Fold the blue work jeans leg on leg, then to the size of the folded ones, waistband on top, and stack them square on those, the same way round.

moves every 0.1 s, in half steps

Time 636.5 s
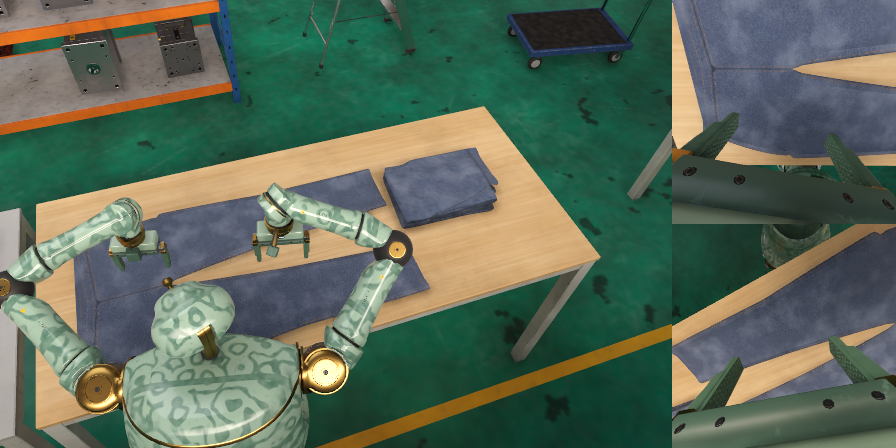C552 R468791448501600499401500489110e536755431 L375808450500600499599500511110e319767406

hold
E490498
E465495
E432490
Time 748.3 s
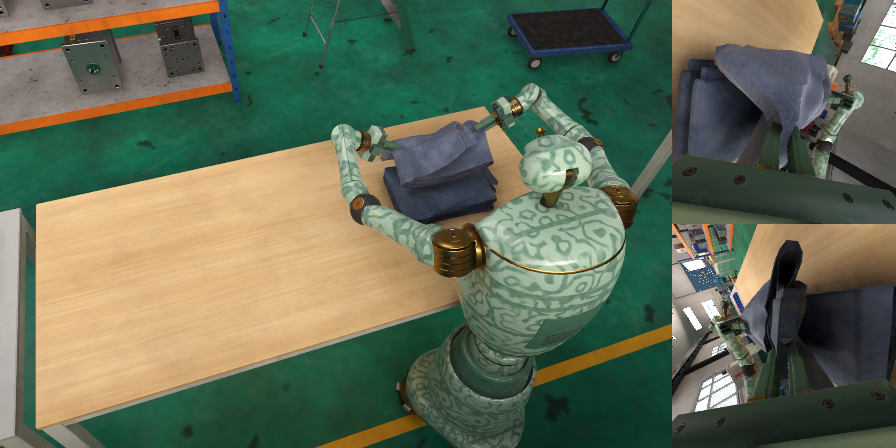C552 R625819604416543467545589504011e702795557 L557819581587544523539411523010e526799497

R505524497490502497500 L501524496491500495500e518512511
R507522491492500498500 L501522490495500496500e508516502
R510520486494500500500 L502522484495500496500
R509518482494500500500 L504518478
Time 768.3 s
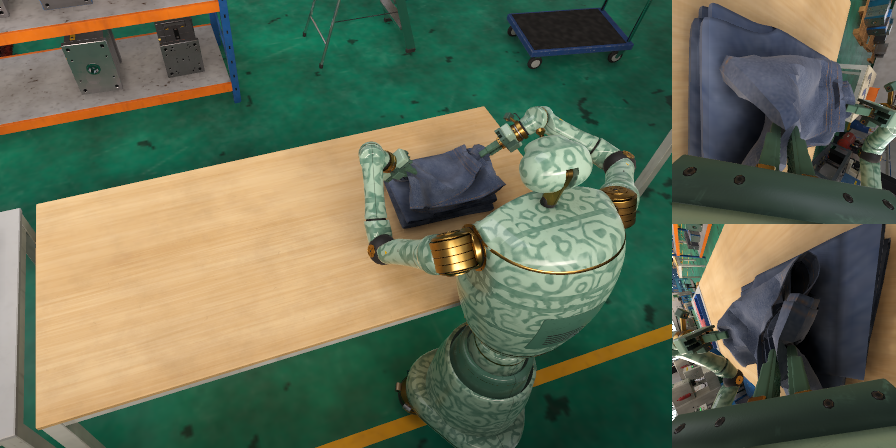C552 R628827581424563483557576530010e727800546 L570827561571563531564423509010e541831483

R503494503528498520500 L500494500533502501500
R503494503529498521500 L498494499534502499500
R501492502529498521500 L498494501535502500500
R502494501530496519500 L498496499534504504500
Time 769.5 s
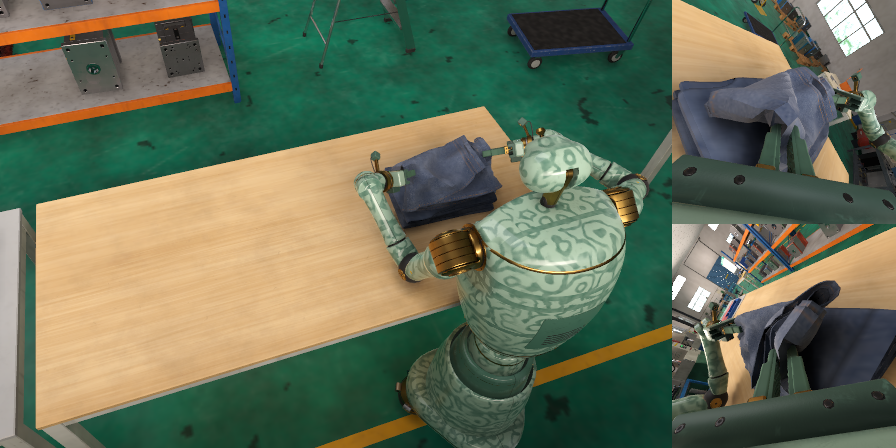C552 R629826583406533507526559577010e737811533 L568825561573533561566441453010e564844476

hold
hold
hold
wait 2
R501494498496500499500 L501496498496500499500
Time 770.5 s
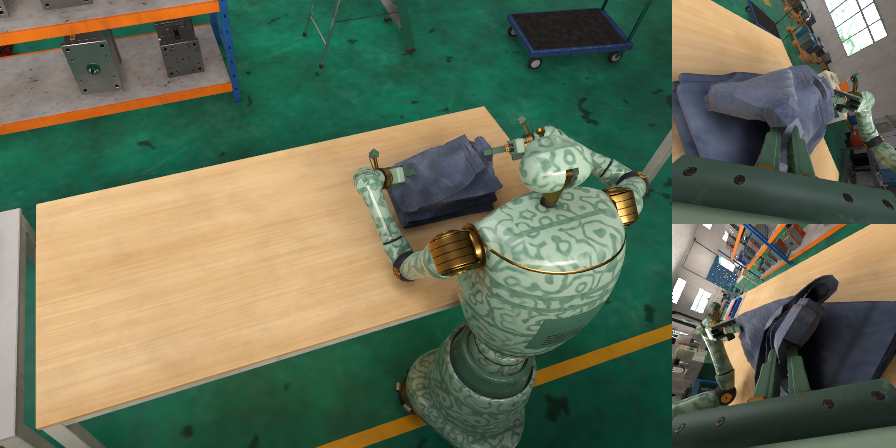C552 R630824582407537502528567569010e737809535 L568824561574537556563433461010e559842477

R507488496473500494500 L496488493474500489500e460486503
R505488495473498492500 L496488493474500489500e459484505
R505490495471498492500 L496488493474500489500e460482503
R507492496471500494500 L496490491474500489500e460482503
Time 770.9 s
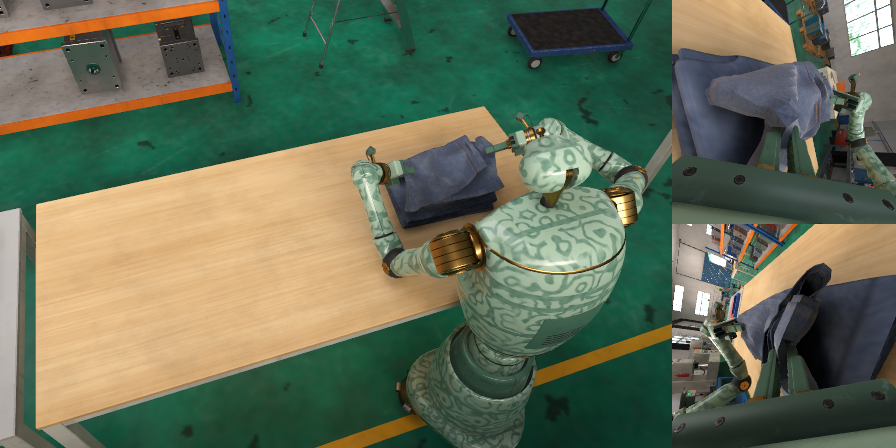C552 R631822582409542493532579553010e735806538 L568822559577542548557421476010e550839478

R508494494471500494500 L498492491472500488500e462482502
R509494492469500491500 L499494489470500487500e464482502
R507494490469500493500 L498494487470500487500
R510496486467500493500 L499496483470500487500
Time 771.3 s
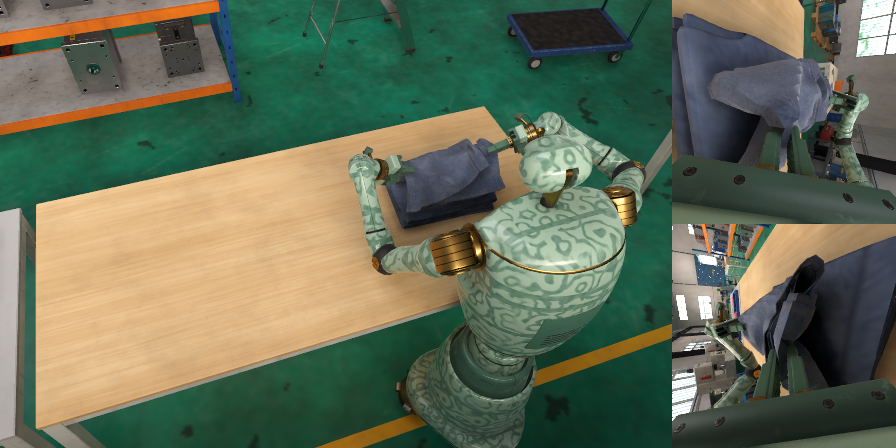C552 R632821580412544483537587534010e734804540 L568821557581544538550413494010e542835478

R511496484467500493500 L500496479468500487500
R511494482469500493500 L502494480470500487500
R511496482471500494500 L502494480472500488500
R511496484475500493500 L501496482476500489500e485492494
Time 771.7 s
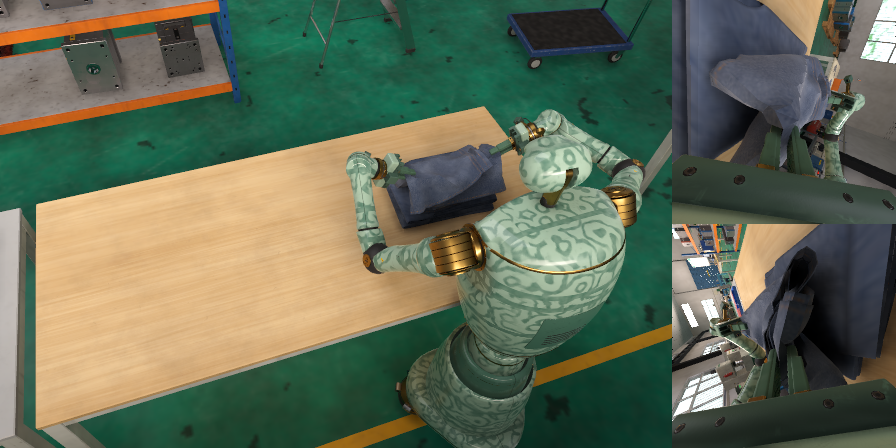C552 R634821577414544472542590513010e733802541 L568821554585544527542410515010e535832476

R510496488481500495500 L500498485484500491500
L501498490491500495500
R503498497
hold
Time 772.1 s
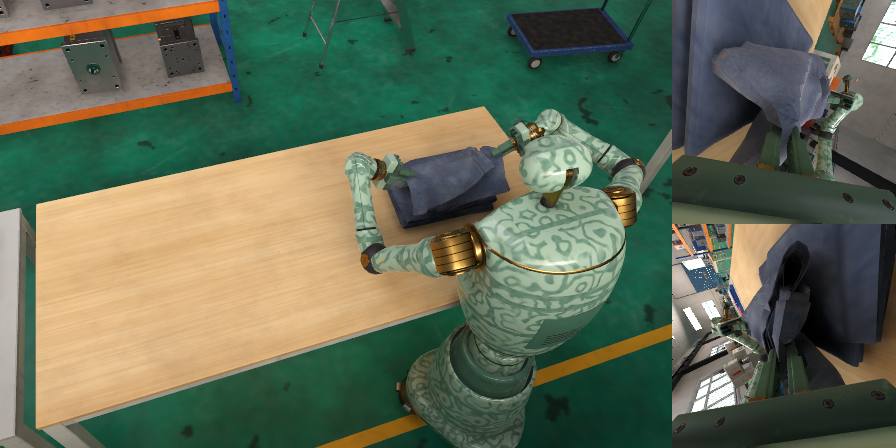C552 R635821575416543468544590505010e733802541 L569821552587543524539410522010e534831476

hold
hold
hold
hold
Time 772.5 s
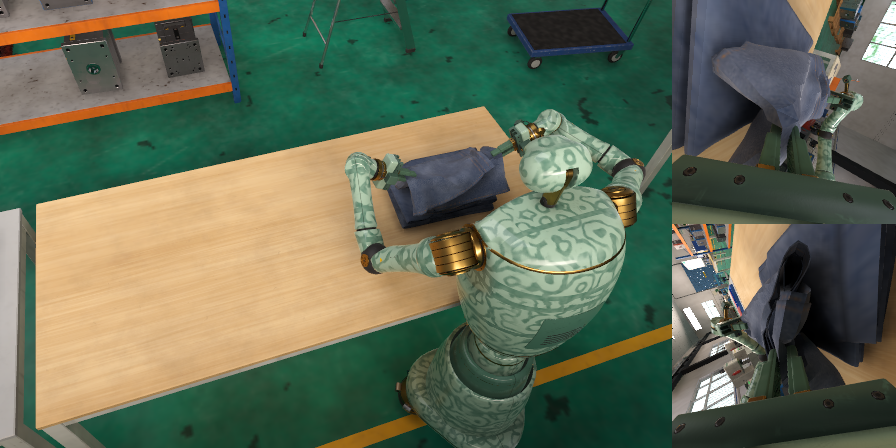C552 R635821575416543468544590505010e733802541 L569821552587543524539410522010e534831476

hold
hold
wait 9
Le489494495
L499496498e465482486
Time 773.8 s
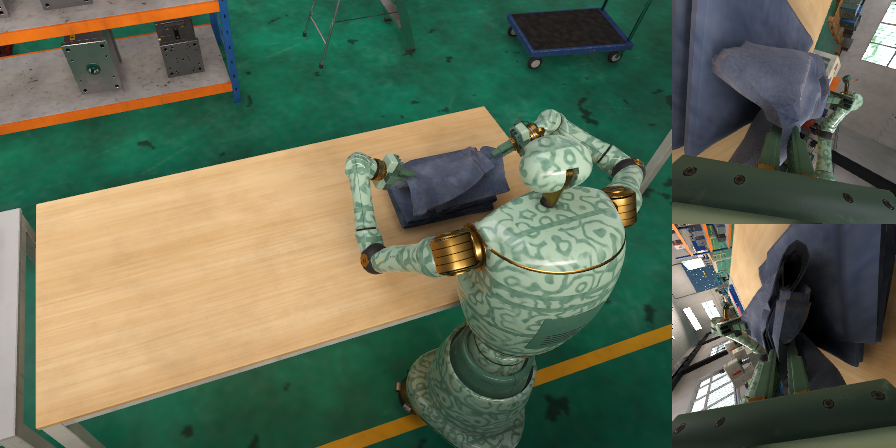C552 R635821575416543468544590505010e733802541 L569821552587543524539410522010e533831475

Le448470479
L496496499e443462475
Le444454478
Le448452479
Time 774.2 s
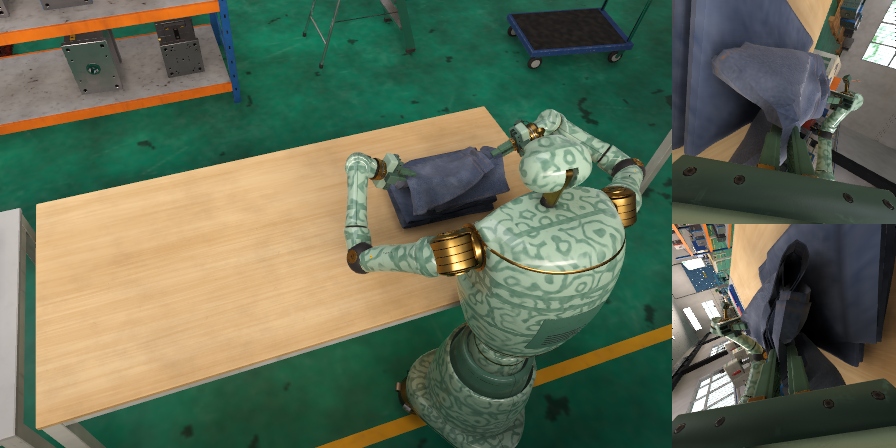C552 R635821575416543468544590505010e733802541 L569821552587543523539410522010e522823471

L497496497e451448482
Le456450486
Le473466492
L496498499502500501500
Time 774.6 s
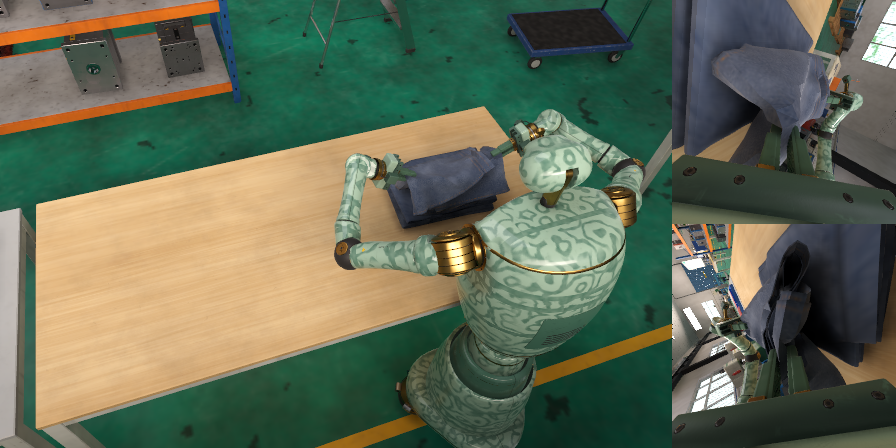C552 R635821575416543468544590505010e733802541 L569821552587543524539411522010e513814468

hold
hold
hold
hold
R507498491 L501498490
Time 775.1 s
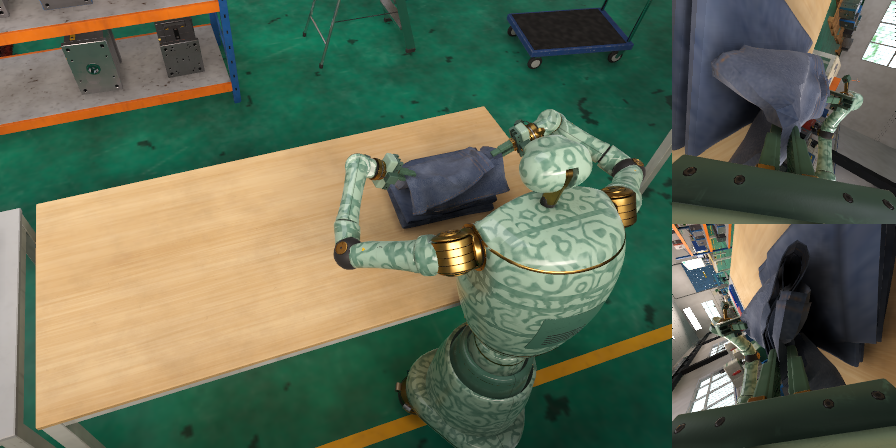C552 R635821575416543468544590505010e733802541 L569821552587543524539410522010e513813468

R509500484 L505500481
R511504476 L507502475
R513508475 L506506471
R513512475 L506512473
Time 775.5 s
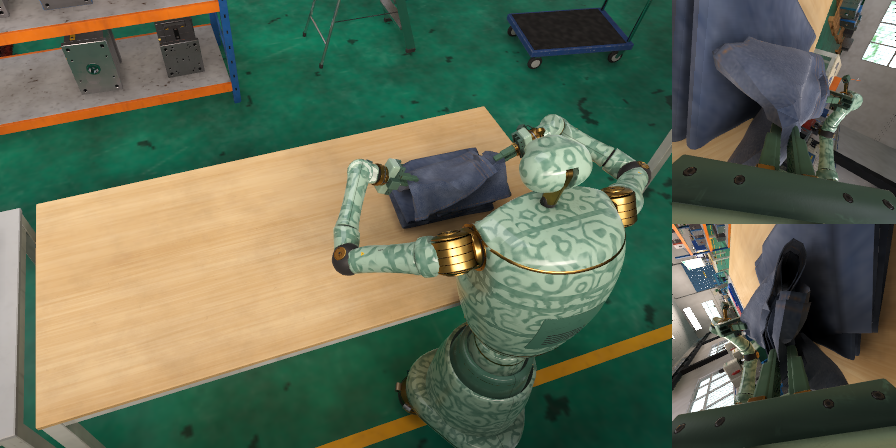C552 R637823570415543469544590505010e737802539 L570822546587543524539410522010e512814464

R513514477499500502500 L505516474501500498500
R510520478 L505520476502500499500
R509524482501500502500 L504526480502502499500
R509526484503500503500 L503528482502500499500
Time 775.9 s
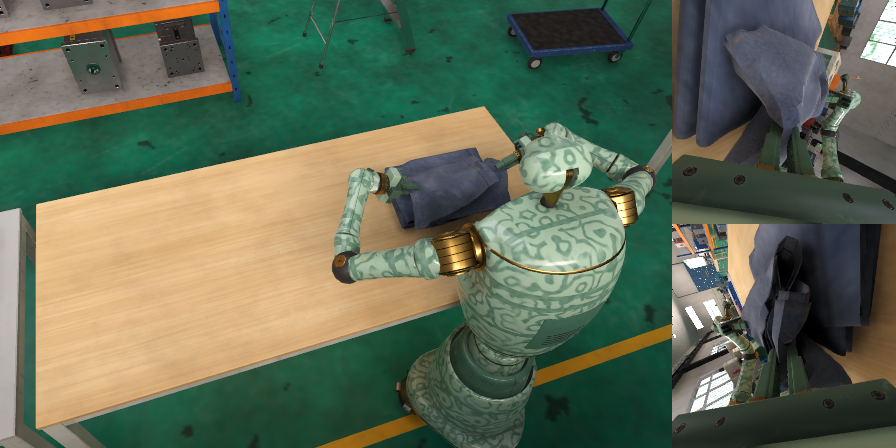C552 R639827566415542469543590506010e740803535 L571827543587542524538410520009e512817458

R510528486503500503500 L502528484504500499500
R508528488503500503500 L502528484506500502500
R505528489505500504500 L504528487506500502500
R505526489508500502500 L503528488508500502500
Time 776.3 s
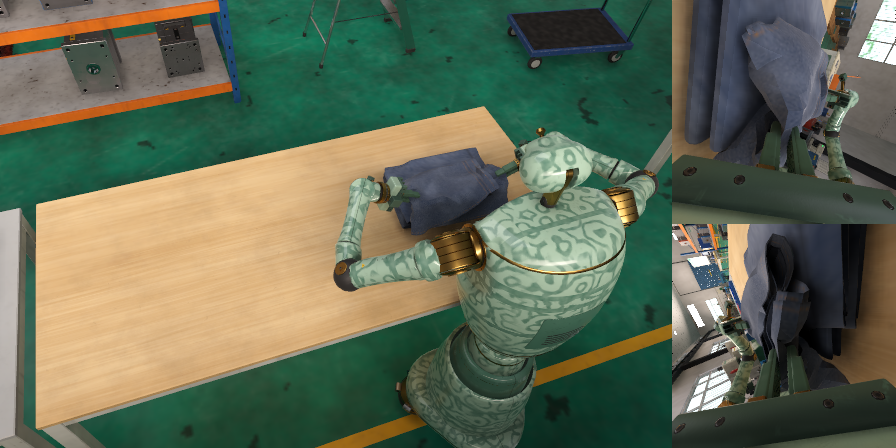C552 R640834564414541470540591509010e742806532 L572834539587541527538409516009e513820454

R507524491508500502500 L501526490508500502500
R504520493505500504500 L500520492506500502500
R504516495503500503500 L500516494
R503510497 L499510496
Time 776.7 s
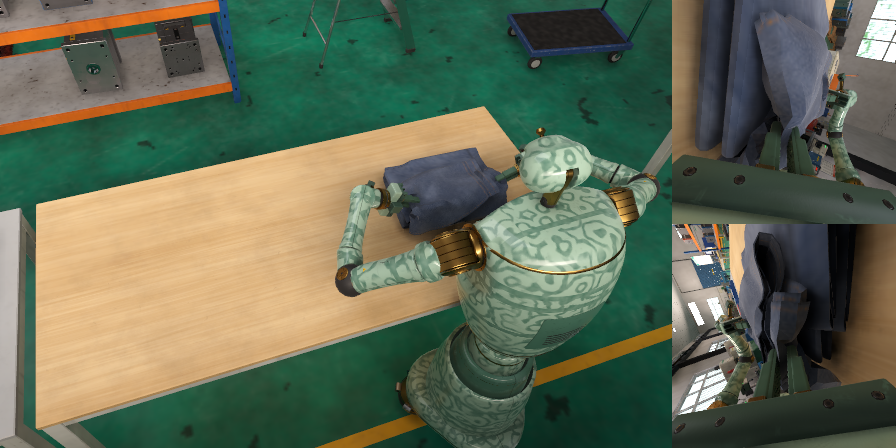C552 R641838562413540472538592512010e743807530 L573838538587540528538409513010e515822451

hold
hold
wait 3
R498498506502500501500 L496502505502500501500
R497500512504500501500 L493502510504500501500
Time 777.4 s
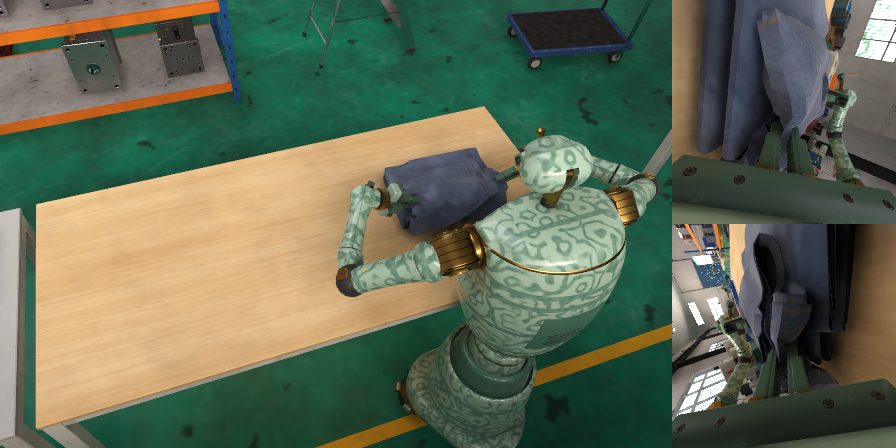C552 R641838563413540472538592513010e742807530 L572838539587540529538408512010e515822451

R495502517506500502500 L491502516506502502500
R494502521508500502500 L490502520508500502500
R493502523507500504500 L488502521508500502500
R495502526507500504500 L487502523508500502500
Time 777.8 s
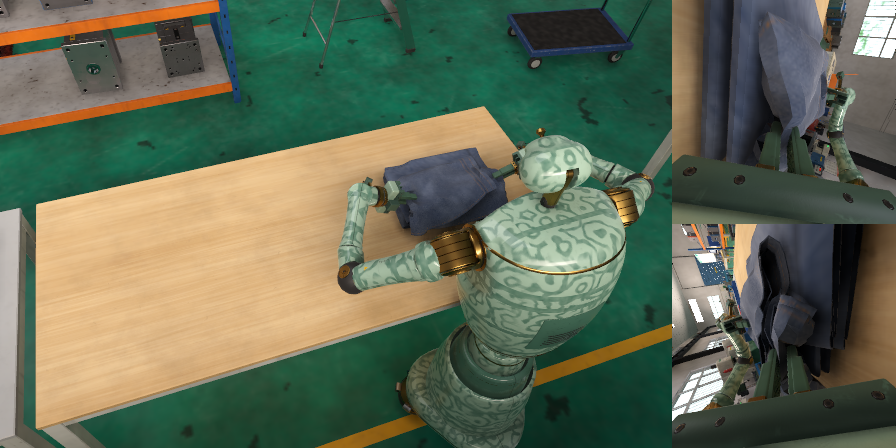C552 R639839567412539473535592518010e740809532 L571838543587539530539408506010e516823454

R494500527508500502500 L487502525508500502500
R495500526508502502500 L487502523508498502500
R496502522506502502500 L489502518506498502500
R499500516505500504500 L492500514506500502500
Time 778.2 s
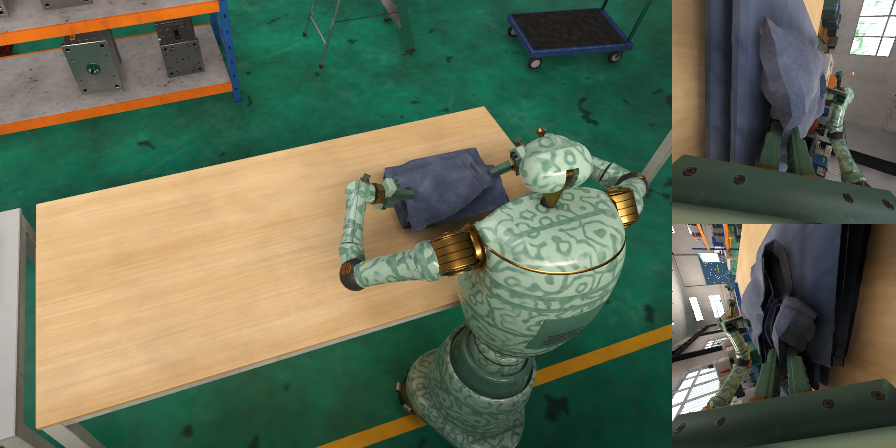C552 R637839572411539475534592522010e737810534 L569839548587538532539408502010e518824457

L493500509
R503500505 L495500505
R503500503501502498500 L496500501499498502500
hold
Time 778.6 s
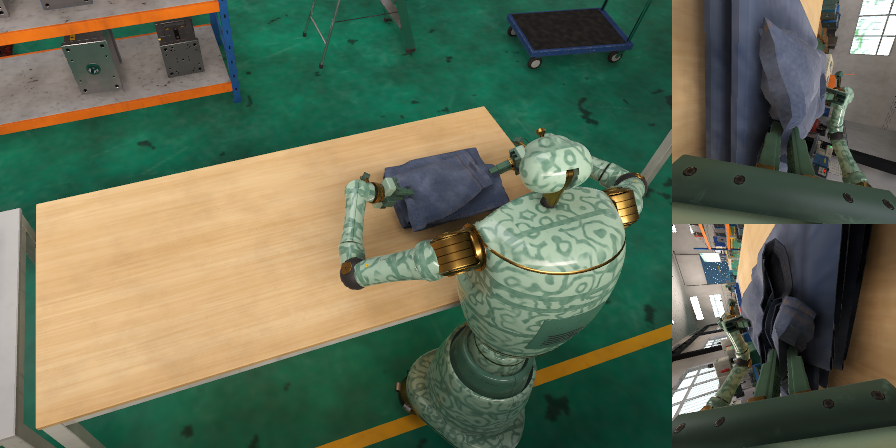C552 R637839573411539475533592522010e736811534 L569839548587538532540408501010e518824458

R503498503
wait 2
R503496503508500502500 L496496501508500502500
R503494503517500505500 L496494501517500507500
R503492503525502507500 L496492501524500509500
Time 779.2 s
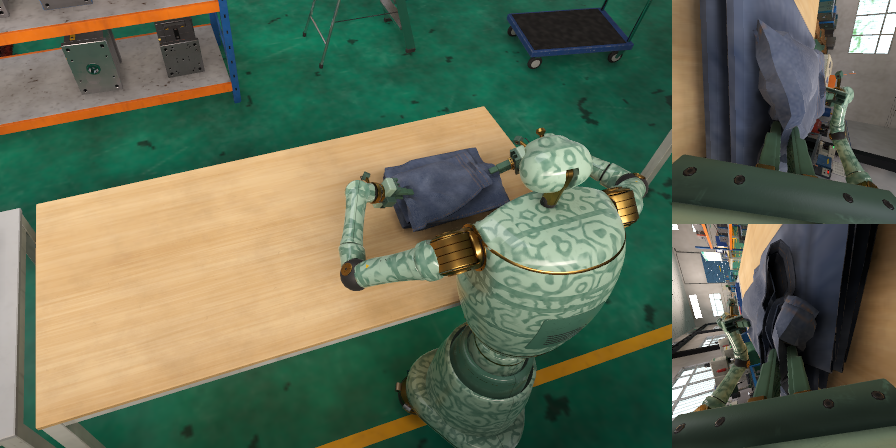C552 R637839573411538477532591528010e737811534 L569838549586538534542409496010e518825457

R503490503528502510500 L496492501528500510500
R503488503532500511500 L496490501532500511500
R503490503536500512500 L496490501536498512500
R503492505537500510500 L495492503536498512500
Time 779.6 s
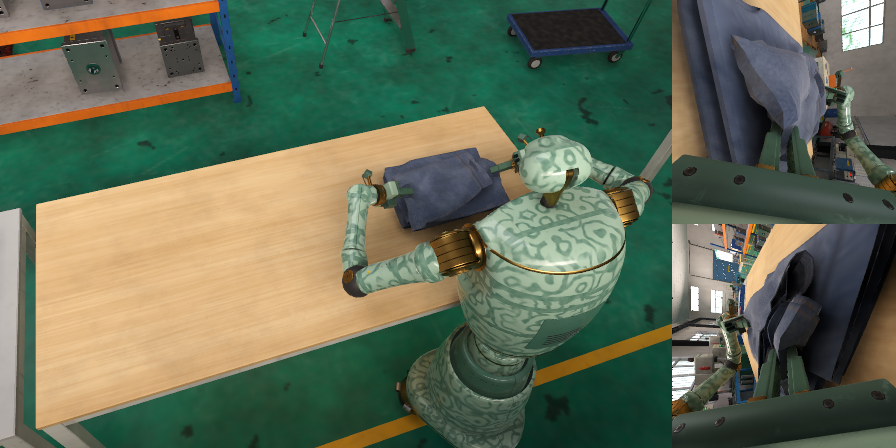C552 R637837573407535486525584548010e740812530 L568837549583535543548416476010e520828453

R503492505535500510500 L495494503534500512500
R502494507523502508500 L495496505523500508500
R502496509511502505500 L494498507
R500496515 L492498512504500501500
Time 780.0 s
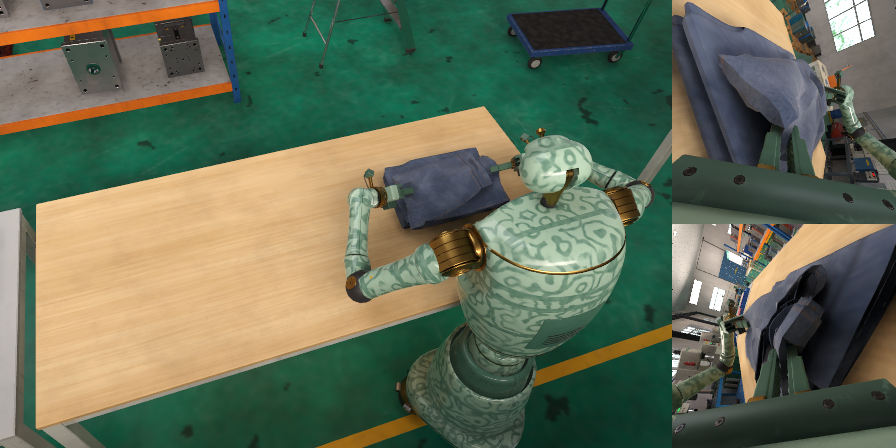C552 R637837574406532492521577561010e740813528 L568836550581532549553423463010e522830451

R498496520 L491498518
R495498526 L487498523
R494498529 L487500525
R493498531 L485500529
